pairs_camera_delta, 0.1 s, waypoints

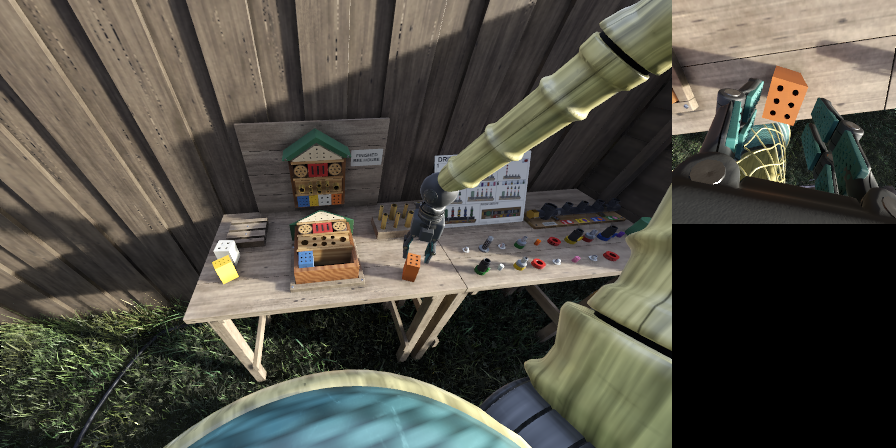R 256 88 714, 0 75 66, 95 20 -23, 53. Base. Camera 668, 0 -74 -67

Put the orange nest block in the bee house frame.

position x=+0 y=+6 z=+6 rotation rx=+0.0 ry=-0.2 rz=-0.4 | base forward=+0 left=+0 turn_left=+0.0
